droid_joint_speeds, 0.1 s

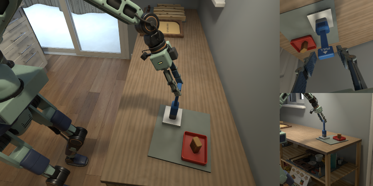R joints -14 41 6 83 -31 32 45, 715 158 229, 50 -6 -86, 9 100 -1, 62. Torso joints 371. Camera 655 -371 707, -13 69 -71, 98 18 -1

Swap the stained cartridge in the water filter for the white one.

[-0.02, -0.41, 0.05, 0.24, 0.09, 0.18, -0.04, 0.35, -0.001]
